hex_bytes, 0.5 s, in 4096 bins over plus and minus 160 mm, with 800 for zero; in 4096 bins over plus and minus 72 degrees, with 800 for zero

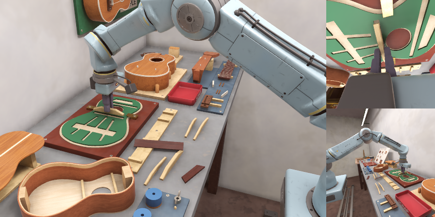R -157 434 786, 0 100 0, 34 0 94, 8. Base. Camera 488, 1 49 87, 100 -2 0

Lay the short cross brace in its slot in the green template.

81180088080080C7FFFFF800800800
